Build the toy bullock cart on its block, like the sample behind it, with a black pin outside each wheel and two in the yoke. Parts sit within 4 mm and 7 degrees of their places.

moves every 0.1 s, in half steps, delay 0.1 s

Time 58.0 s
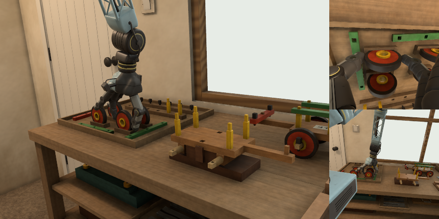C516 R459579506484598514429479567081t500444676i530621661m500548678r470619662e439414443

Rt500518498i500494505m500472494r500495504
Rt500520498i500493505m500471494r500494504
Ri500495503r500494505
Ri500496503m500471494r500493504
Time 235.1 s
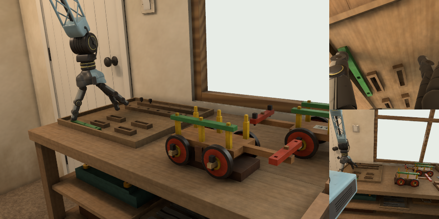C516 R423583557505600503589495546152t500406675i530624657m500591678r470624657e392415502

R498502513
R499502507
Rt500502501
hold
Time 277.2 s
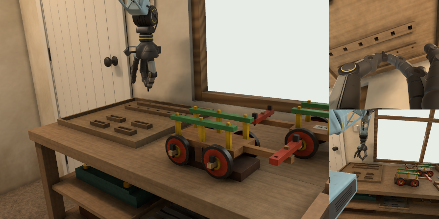C516 R479559573496600505460494591006t500485675i530595676m500514678r470595676e436437480

R547474378494550501500
R547474378496552500500
R548476377496554500500
R548478377496556500500e498454439
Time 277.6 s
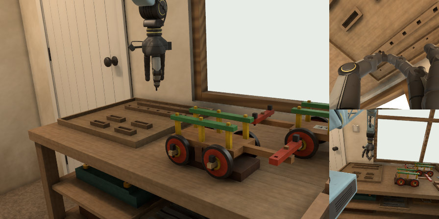C516 R489554547498600504496496600006t500485675i530595676m500514678r470595676e436423466

R546480376496556500500
R547482375496556500500
R547480378496556500500
R547482378496558500500
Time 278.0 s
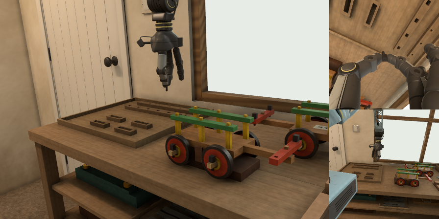C516 R499550521499600502536499593006t500485675i530595676m500514678r470595676e435413454

R548484377496558497500
R547484375496558497500
R547486375497558499500
R548486377497558499500
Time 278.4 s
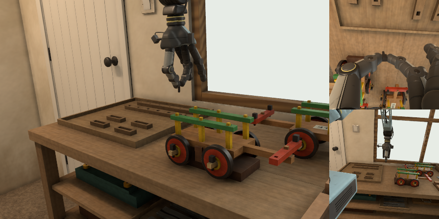C516 R509546495501600500572499570006t500485675i530595676m500514678r470595676e433407445

R548488377496558497500
R547488378498558497500
R547490375498558497500
R549492374498556497500e511500462
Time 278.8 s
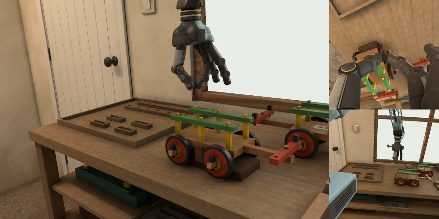C516 R519544469502600499594499534006t500485675i530595676m500514678r470595676e433404437

R547496375498554497500
R546498376498554497500
R547498375498554497500
R548500377500552496500
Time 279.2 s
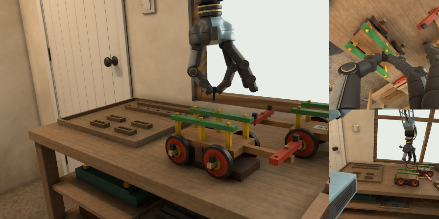C516 R529543443503600497600497494006t500485675i530595676m500514678r470595676e435405430

R547504375500550496500
R547508375500550496500
R547514378500548496500
R546520381499546494500
